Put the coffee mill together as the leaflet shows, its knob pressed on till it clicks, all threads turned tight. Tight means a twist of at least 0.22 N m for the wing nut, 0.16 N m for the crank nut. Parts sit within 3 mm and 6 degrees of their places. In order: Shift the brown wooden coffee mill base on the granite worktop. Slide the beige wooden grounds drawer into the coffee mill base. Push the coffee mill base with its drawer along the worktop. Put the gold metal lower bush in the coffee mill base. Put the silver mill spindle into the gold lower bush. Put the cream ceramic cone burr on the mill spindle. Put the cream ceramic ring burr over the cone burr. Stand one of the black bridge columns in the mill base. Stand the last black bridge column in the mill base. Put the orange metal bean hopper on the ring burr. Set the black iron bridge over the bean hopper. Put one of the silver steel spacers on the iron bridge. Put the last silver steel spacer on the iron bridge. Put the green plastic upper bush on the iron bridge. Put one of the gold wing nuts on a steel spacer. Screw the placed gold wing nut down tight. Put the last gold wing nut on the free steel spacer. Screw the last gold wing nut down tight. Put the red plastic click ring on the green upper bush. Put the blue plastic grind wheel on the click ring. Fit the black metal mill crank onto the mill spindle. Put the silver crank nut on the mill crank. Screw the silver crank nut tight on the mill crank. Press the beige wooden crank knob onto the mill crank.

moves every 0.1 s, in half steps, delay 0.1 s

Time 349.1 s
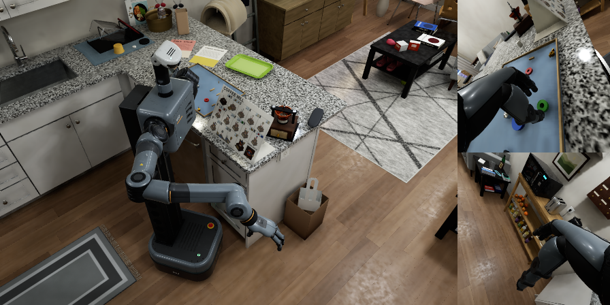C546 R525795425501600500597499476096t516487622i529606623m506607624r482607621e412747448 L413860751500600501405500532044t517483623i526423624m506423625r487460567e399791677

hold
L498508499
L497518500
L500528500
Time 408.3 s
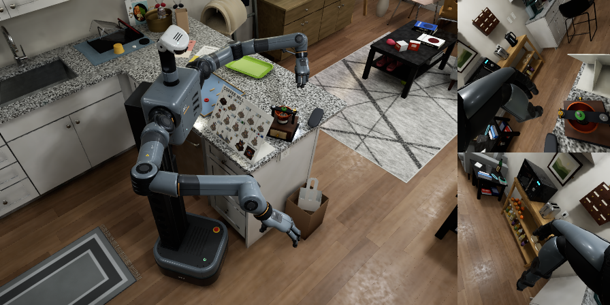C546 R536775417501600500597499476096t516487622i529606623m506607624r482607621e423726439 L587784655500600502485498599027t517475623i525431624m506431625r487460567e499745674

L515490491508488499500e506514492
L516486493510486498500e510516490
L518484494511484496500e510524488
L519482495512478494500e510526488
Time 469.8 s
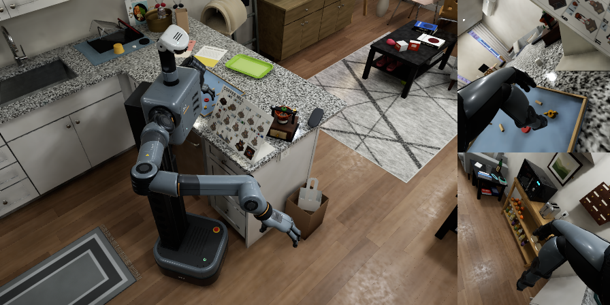C546 R536774417501600500597499476096t516487622i529606623m506607624r482607621e423725439 L452854718519598502402519494068t517495623i527411625m506410624r487460566e400785637

L496508515500526513500t500489500i499511500m500512500
L495512506501528514500t500493500i500504500m500503500r500500499
L497516495501526514500t500502500m500501500r500500501
L497518485501526514500t500499500i500502500m500503500
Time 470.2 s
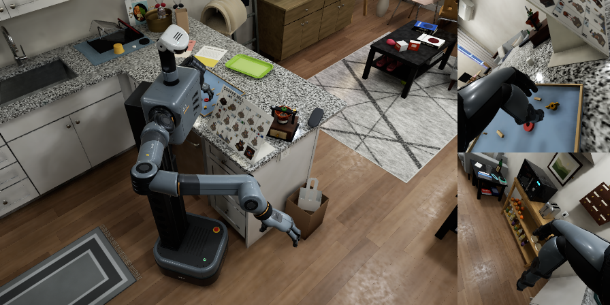C546 R536774417501600500597499476096t516487622i529606623m506607624r482607621e423725439 L451856720510600499401510513040t517481623i526425625m506424624r487460566e402783647

L499516482502522510500t501491499i500506499m500507499r500500499
L500514484504518508500t500499500i500502500m500502500r500500499
L502512488502512507500t500495500i500503500m500503500
L502510494500508503500t500503501i500499501m500499501r500500501
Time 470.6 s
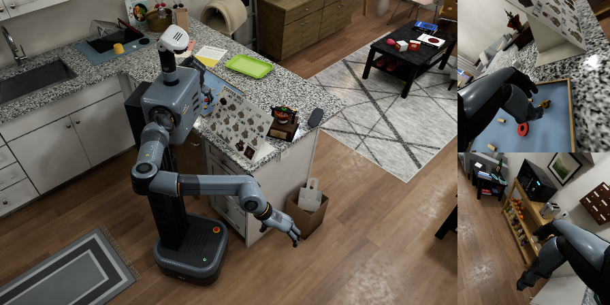C546 R536774417501600500597499476096t516487622i529606623m506607624r482607621e423725439 L450860717502600500404501530032t517477623i526428624m506428624r487460566e403782649

Li500499500
hold
L498500499m500499500
hold
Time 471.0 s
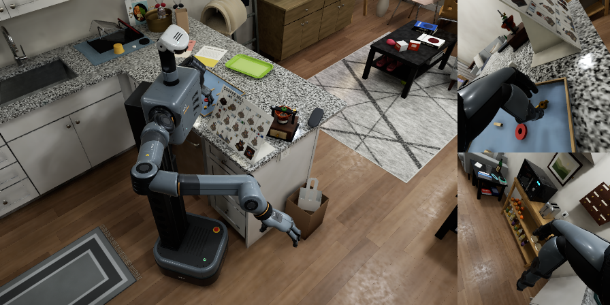C546 R536774417501600500597499476096t516487622i529606623m506607624r482607621e423725439 L450861716500600500406500533035t517479624i526427625m506427625r487460567e403782649

hold
hold
L500508500
L500518500500502503500
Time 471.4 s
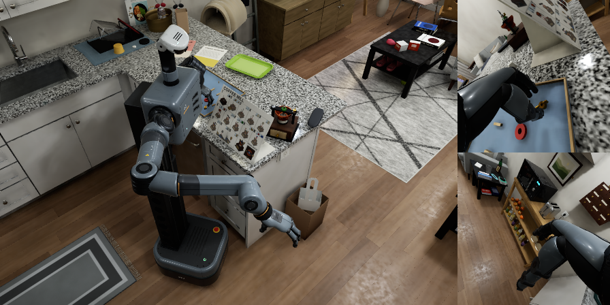C546 R536774417501600500597499476096t516487622i529606623m506607624r482607621e423725439 L450861716500600500406500533036t517479624i526427624m506427625r487460567e403782649

L502528501
L502534501500500500500
L500526500
L500514500
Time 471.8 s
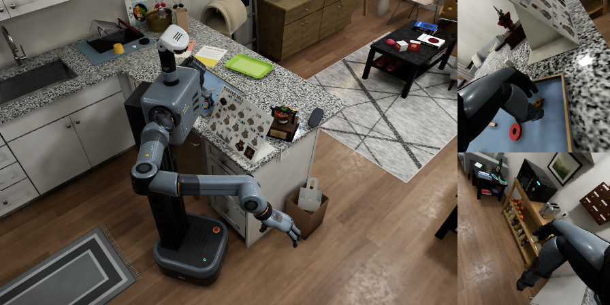C546 R536774417501600500597499476096t516487622i529606623m506607624r482607621e423725439 L450867716499600500406499534036t517479624i526427624m506427625r487460567e406784651

hold
hold
Lt499500500
Lt500494500i500504500m500506500
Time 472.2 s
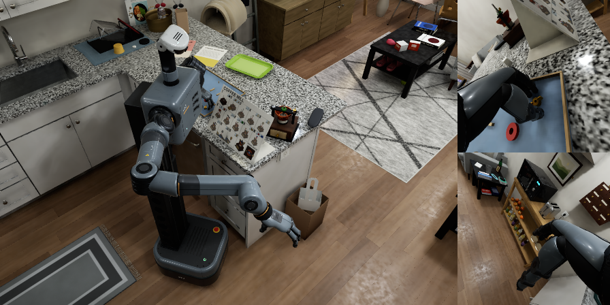C546 R536774417501600500597499476096t516487622i529606623m506607624r482607621e423725439 L450869716499600500406499534036t517480624i526427624m506427625r487460567e407785651

hold
Lt500494500i500504500m500506500
Lt500494499i500504500m500506499
Li500504500m500506499
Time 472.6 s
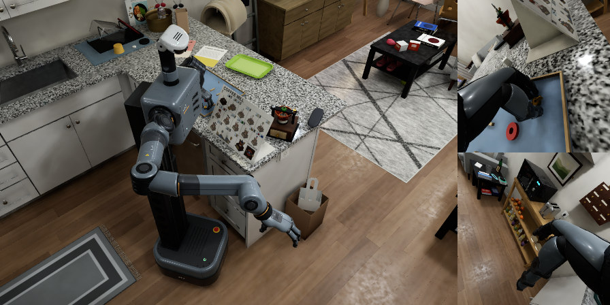C546 R536774417501600500597499476096t516487622i529606623m506607624r482607621e423725439 L450869716499600500406499534026t517475624i526431624m506433625r487460567e407785651

Lt500495500i500504500m500505500
Li500504500m500504500
Lt500497500i500504500m500504500
Lt500495500i500504500m500505500
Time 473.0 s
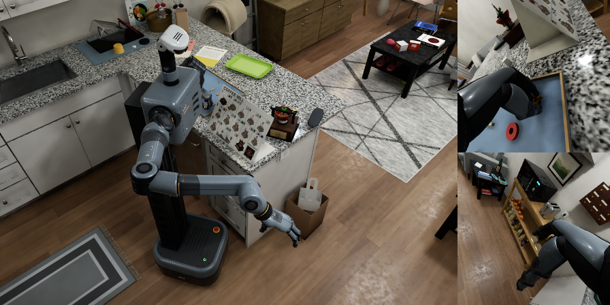C546 R536774417501600500597499476096t516487622i529606623m506607624r482607621e423725439 L450869716499600500406499534016t517470624i525436625m506440624r487460567e407785651

Lt500494500i500505500m500504500
Lt500499500i500505500m500499500
Lt500497499i500501500m500501500
Lt500492498i500502499m500504499r500500499
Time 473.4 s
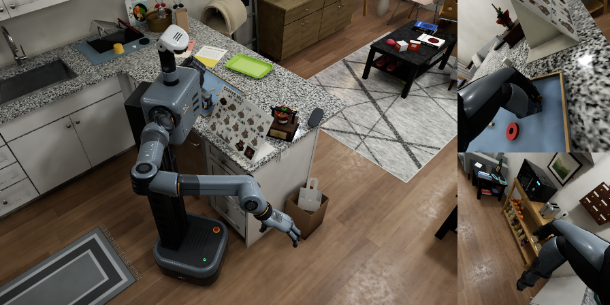C546 R536774417501600500597499476096t516487622i529606623m506607624r482607621e423725439 L450869716499600500406499534012t517469624i525440625m506441625r487460567e406785651

Lt501488497i500503499m500506498r500500497
Lt501485496i500505498m500506497
Lr500500497
Li499507498m500506498r500500497
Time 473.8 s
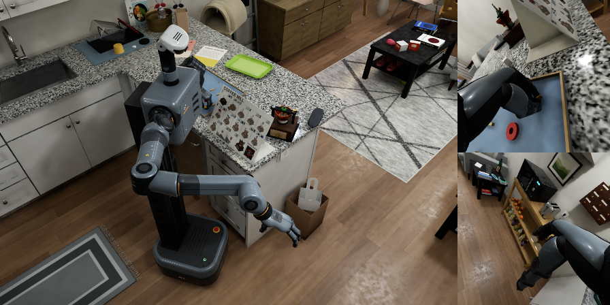C546 R536774417501600500597499476096t516487622i529606623m506607624r482607621e423725439 L450869716499600500406499534009t517467624i525439625m506443624r487460564e406785651

Lr500500497
Lr500500497
hold
Lt502489497m500504498r500499497
L500492500t502490497i500506498
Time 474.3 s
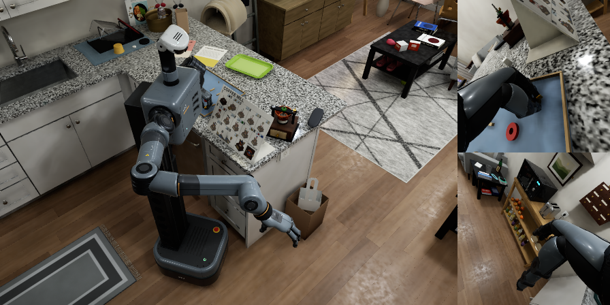C546 R536774417501600500597499476096t516487622i529606623m506607624r482607621e423725439 L450869716499600500406499534008t517466624i525439625m506444625r487460560e407785651

L500478500t502491497m500503498r500499498
L502458501r500499498
L507440501500502500500
L517424501500506500500
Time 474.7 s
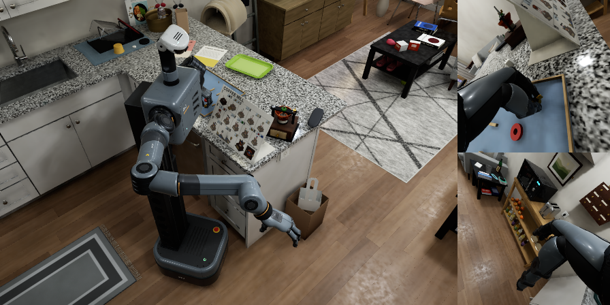C546 R536774417501600500597499476096t516487622i529606623m506607624r482607621e423725439 L450864716499600500406499534009t517467624i525439625m506444624r487458557e404783650

L534414502498514499500
L554414500498522499500t501489497m500504499r500499500
L570424500500526500500t501488497i499507498
L581434499497528500500t501487496m500505498
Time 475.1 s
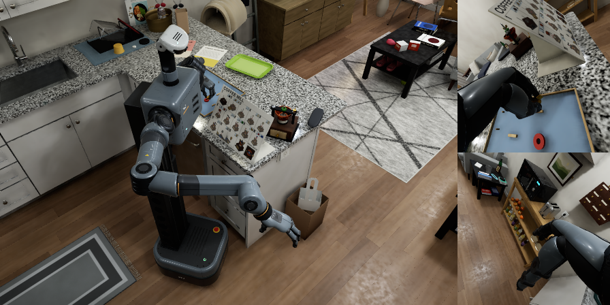C546 R536774417501600500597499476096t516487622i529606623m506607624r482607621e423725439 L458846716500600501410500543009t517467624i525439625m506444624r486458556e401778653

L586442495497530500500
L590450490498532499500i499508497
L593456487498532499500
L596460483500532500500
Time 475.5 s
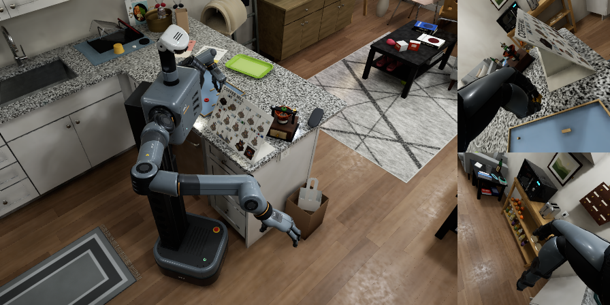C546 R536774417501600500597499476096t516487622i529606623m506607624r482607621e423725439 L477833715500600500422500563008t517466624i525439625m506444625r486457556e408775663

L597466478500532500500
L597470473498532499500
L595476469498532499500
L594480463498532499500
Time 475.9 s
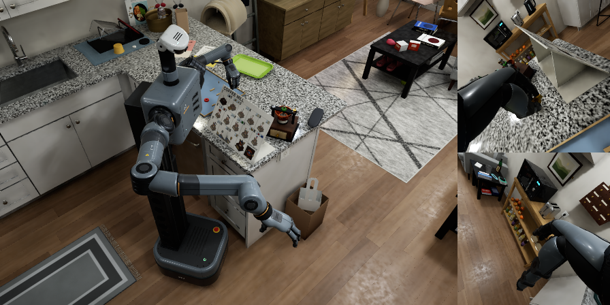C546 R536774417501600500597499476096t516487622i529606623m506607624r482607621e423725439 L498825710500600499440501580008t517466624i525439625m506444625r486457556e422774673

L595482459500532500500
L592484453500532500500
L590486449500532500500
L588490442498532499500
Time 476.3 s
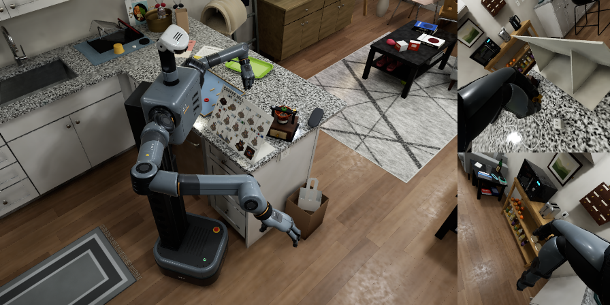C546 R536774417501600500597499476096t516487622i529606623m506607624r482607621e423725439 L519821701499600499462501592008t517466624i525439625m506444625r486457556e439774680

L586494438498534499500
L583498436500534500500
L580500433500534500500
L572504433498534499500
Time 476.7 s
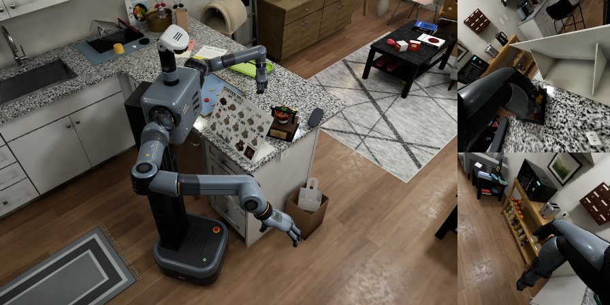C546 R536774417501600500597499476096t516487622i529606623m506607624r482607621e423725439 L538820687498600498487502599008t517466624i525439625m506444625r486457556e458773681

L565508432498534499500e580484490
L553510440500532500500e569476491
L539512455500526500500e555488486
L525514469498518499500
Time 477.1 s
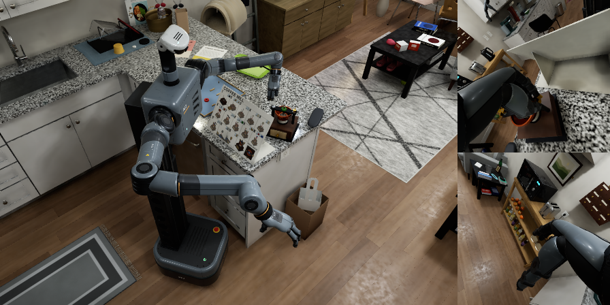C546 R536774417501600500597499476096t516487622i529606623m506607624r482607621e423725439 L553822673497600498513502599008t517466624i525439625m506444625r486457556e476770678

L515516481498510499500
L509512489500504500500
hold
hold
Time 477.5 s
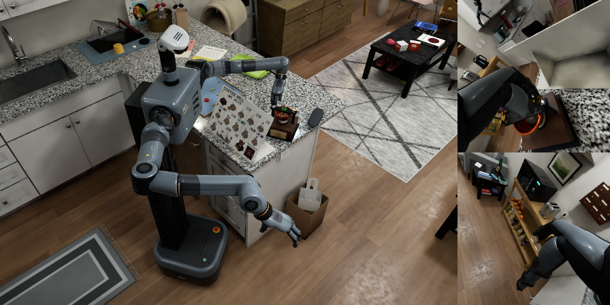C546 R536774417501600500597499476096t516487622i529606623m506607624r482607621e423725439 L557825668497600498523503597008t517466624i525439625m506444625r486457556e483770675

hold
L500502500
L500504500499500502500
L499504502497500503500
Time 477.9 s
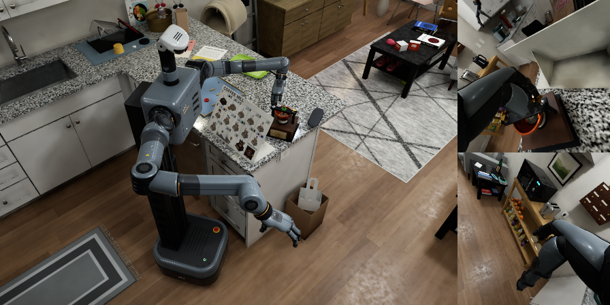C546 R536774417501600500597499476096t516487622i529606623m506607624r482607621e423725439 L557826668497600498523503597008t517466624i525439625m506444625r486457556e483770675

L499504502
L500506500
L500508500
L500508500
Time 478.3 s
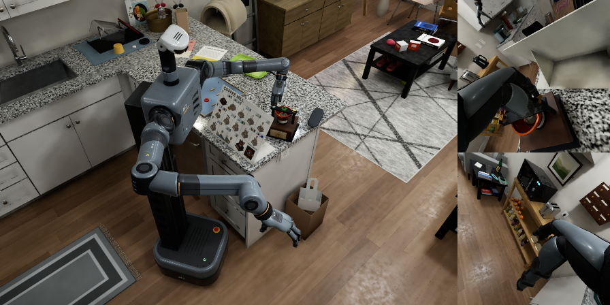C546 R536774417501600500597499476096t516487622i529606623m506607624r482607621e423725439 L557827668496600497523504597008t517466624i525439625m506444625r486457556e483771675

L500508500
hold
hold
hold
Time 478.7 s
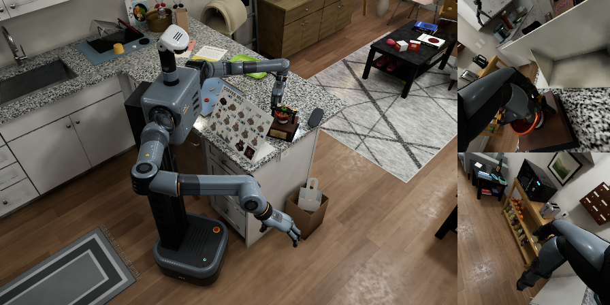C546 R536774417501600500597499476096t516487622i529606623m506607624r482607621e423725439 L557828668496600497523504597008t517466624i525439625m506444625r486457556e484771674

hold
L498500499497500500500
L498502499
L500504500498500499500
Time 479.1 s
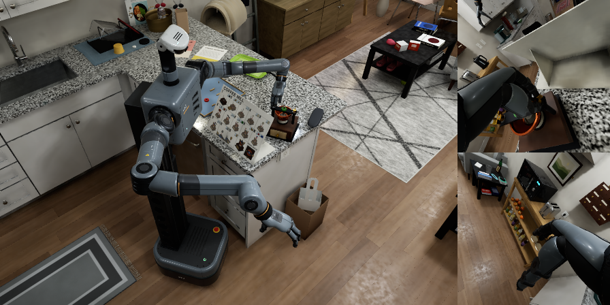C546 R536774417501600500597499476096t516487622i529606623m506607624r482607621e423725439 L557828668495600496522505597008t517466624i525439625m506444625r486457556e484771674

L500504500t501491498i499507498m500504498
Lt500497499i500502499m500501499
Lt500501500i500499500m500499500
Lt500501500m500498500
Lt500501500i500498500m500498500
Lt500502500i500498500m500497500
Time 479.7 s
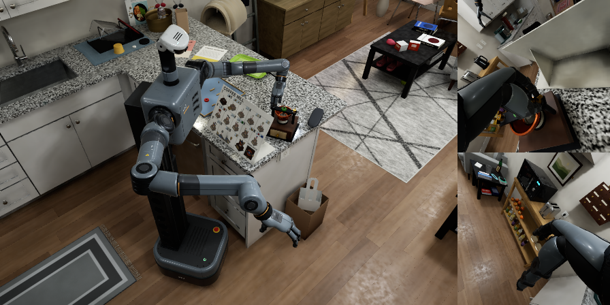C546 R536774417501600500597499476096t516487622i529606623m506607624r482607621e423725439 L557829668496600496523505597011t517468624i525438625m506443624r486457556e484772674

Lt500506500i501494500m500492500r500501502
Lt500510500i501490500m500486500r500501505
Lt500514500i501486500m500483500r500501505
Lt500510500i501491500r500501505
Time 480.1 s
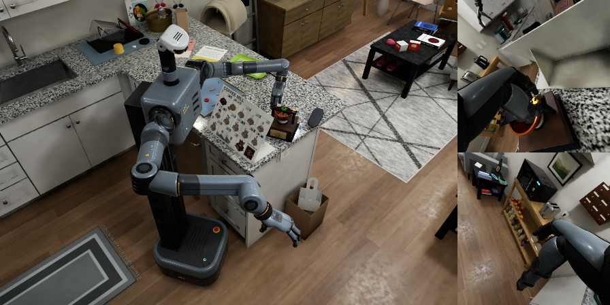C546 R536774417501600500597499476096t516487622i529606623m506607624r482607621e423725439 L557829668496600496523505597028t517475624i526429625m506432624r487458560e484772674

Lr500501505
Lr500501504
Lr500501503
hold
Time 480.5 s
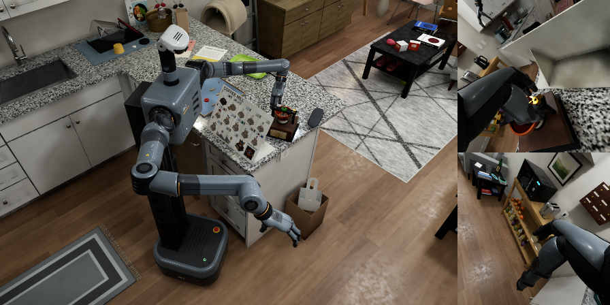C546 R536774417501600500597499476096t516487622i529606623m506607624r482607621e423725439 L557829668496600496523505597044t517483624i526423625m506423624r487460566e484772674

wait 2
L494496485505500497500t500501500i500499500m500499500
L491494470509500492500
L501494470
L514496476501500498500
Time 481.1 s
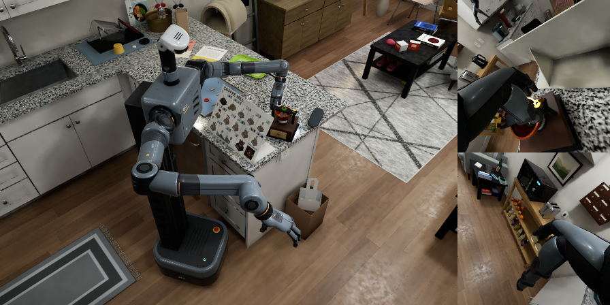C546 R536774417501600500597499476096t516487622i529606623m506607624r482607621e423725439 L556828665499600499523501597045t517484624i526422625m506422624r487460566e480772675

L517500473
L510502469
L495500468
L483500471t500495499
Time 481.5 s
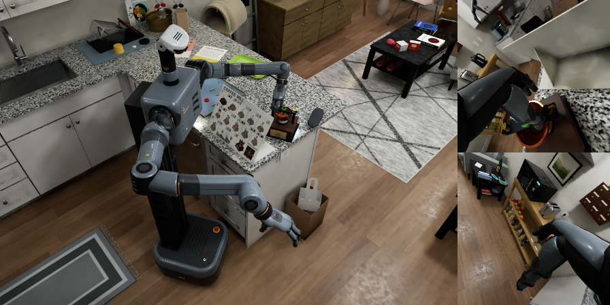C546 R536774417501600500597499476096t516487622i529606623m506607624r482607621e423725439 L559828659500600500523500597049t517488624i526422625m506422624r487460566e481773674

L471498479
L465498492t502494499
L467500506
L472500519500500500500t503497500
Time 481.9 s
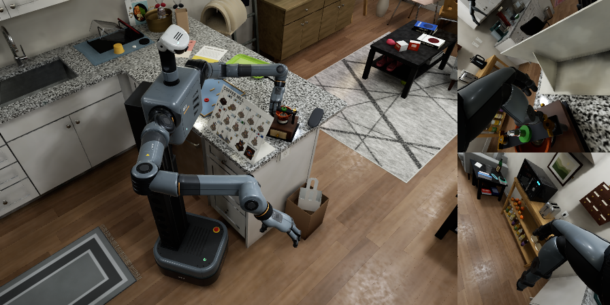C546 R536774417501600500597499476096t516487622i529606623m506607624r482607621e423725439 L554828654500600500523500597046t515485623i526422625m506422624r487460566e476775676

L483502530
L494502533
L508502532t502502501
L519502528t502504501
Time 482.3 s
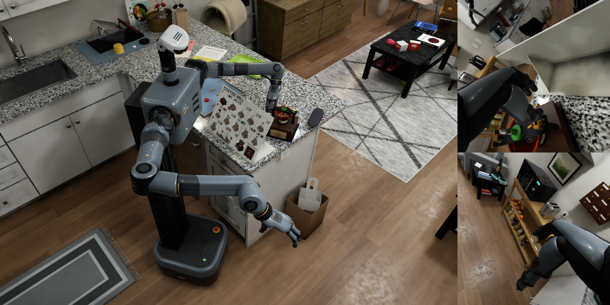C546 R536774416501600500597499476096t516487622i529606623m506607624r482607621e423725439 L550828659500600500523500597041t517479623i526422625m506422624r487460566e473774677

L526500519t501506501
L534500509t499508501
L536502493t497508501
L532502480t495506500
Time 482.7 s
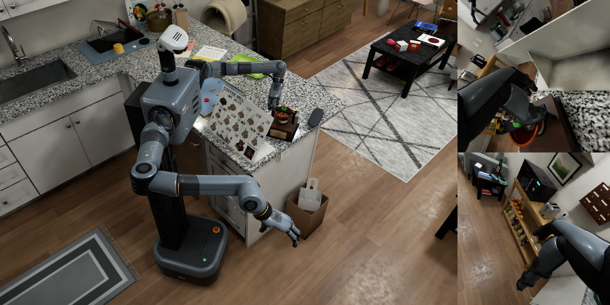C546 R536774417501600500597499476096t516487622i529606623m506607624r482607621e423725439 L554828664499600500523500597043t522482624i526422625m506422624r487460566e478773676

L520500469t494503500
R500502497 L509498463
L495498462t495497500
R497500497 L481498469t497495500
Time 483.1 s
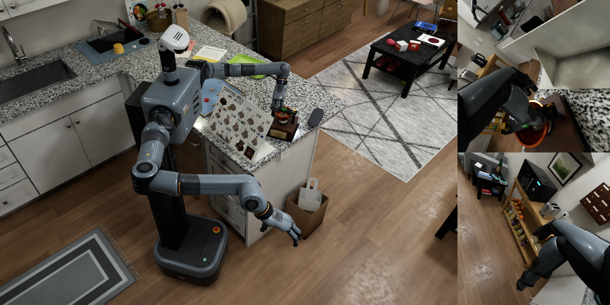C546 R536774417501600500597499476096t516487622i529606623m506607624r482607621e423725439 L559828659499600500522500597053t517491624i526422625m506422624r487460566e481774674

R498498499 L470500483t499493500
L465500495t501492499
L468500510t503492499
L474500520t505494499e477490515
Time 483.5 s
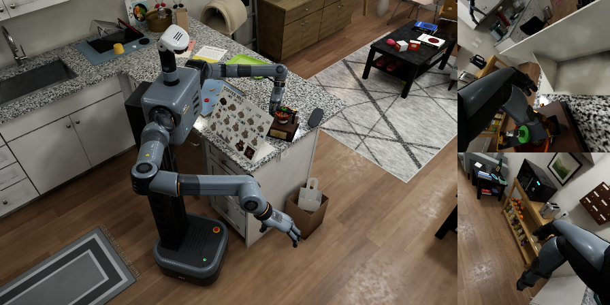C546 R536774416501600500597499476096t516487622i529606623m506607624r482607621e423725439 L553828654500600500523500597049t512487624i526422625m506422624r487460566e476775675

L485500529
R500500503 L495500535t505499501
L508502535t504502501
L520502529t503504501
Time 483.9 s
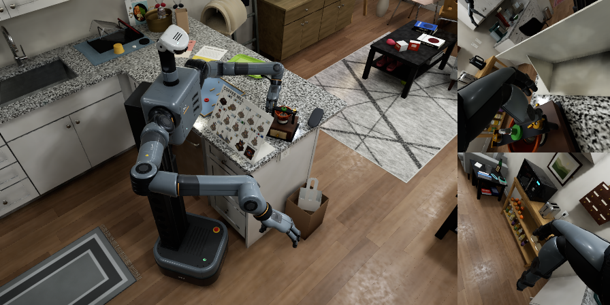C546 R536774416501600500597499476096t516487622i529606623m506607624r482607621e423725439 L550828659500600500523500597040t516479622i526422625m506422624r487460566e473773678

L530502517t502507501
R500500500 L536502503t499508501
L534500486t497508501
L529500474t495506500
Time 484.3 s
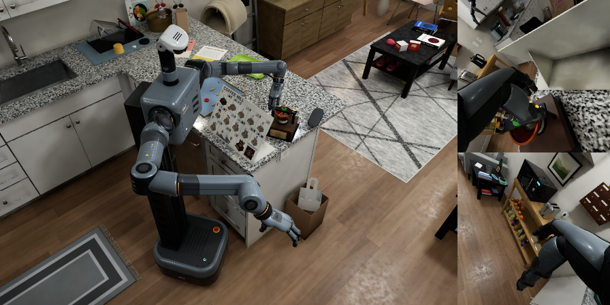C546 R536774417501600500597499476096t516487622i529606623m506607624r482607621e423725439 L555828664499600500523500597044t522482624i526422625m506422624r487460566e478772676

L516500467
L505500463t495499500
L490498464t496496500
L477498471t497493500
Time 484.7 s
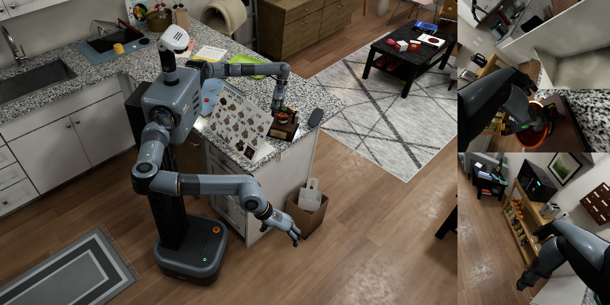C546 R536774417501600500597499476096t516487622i529606623m506607624r482607621e423725439 L558829658500600500523500597053t517492624i526422625m506422624r487460566e481773674

L469500485t499491500
L466500498t501491499
L469500513t503492499
L476500524t504495500
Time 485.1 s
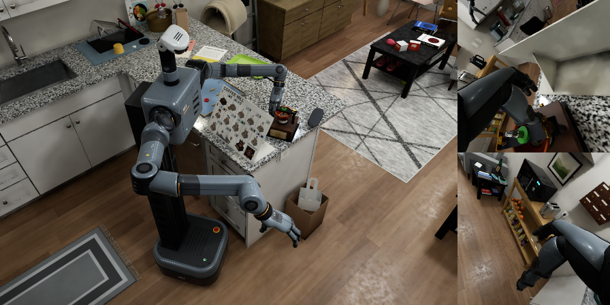C546 R536774416501600500597499476096t516487622i529606623m506607624r482607621e423725439 L553829654500600500523500597047t513486624i526422625m506422624r487460566e475774676

L488500531t505498500
R502498504 L500502536
L513502531t504503501
L524502524t502505501
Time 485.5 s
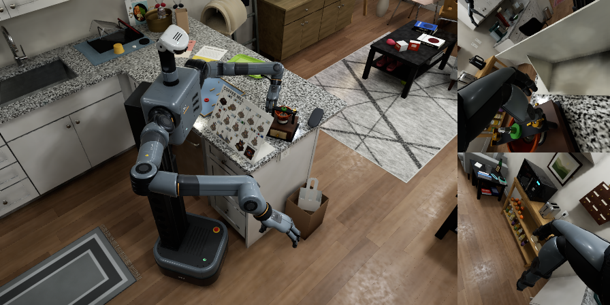C546 R536774416501600500597499476096t516487622i529606623m506607624r482607621e423725439 L550828660500600500523500597040t516478623i526422625m506422624r487460566e473773677

R502500501 L531502512t501507501
R500500500 L535500498t498509501
L534500484t496508500
L527500473t495505500
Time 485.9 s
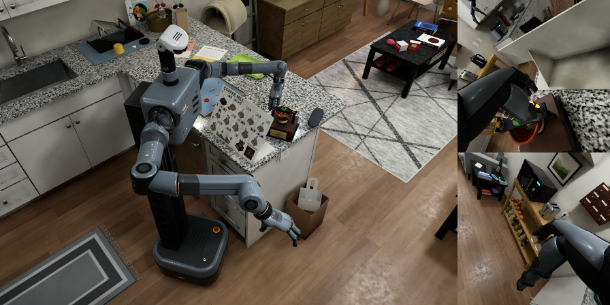C546 R536774417501600500597499476096t516487622i529606623m506607624r482607621e423725439 L555829664499600500523500597045t521483624i526422625m506422624r487460566e479773676

L515500466t495501500
R498502496 L500500462t495498500
L486498466t496496500
L475498474t498494499
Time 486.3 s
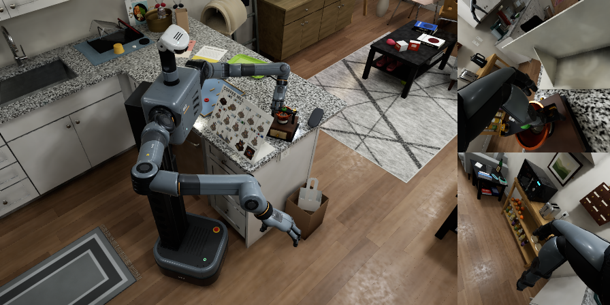C546 R536774417501600500597499476096t516487622i529606623m506607624r482607621e423725439 L558829658500600500523500597053t517491624i526422625m506422624r487460566e481774674

R500498500 L468500489t500492499
L465500502t502492500
L470500515t504493500
L479500526
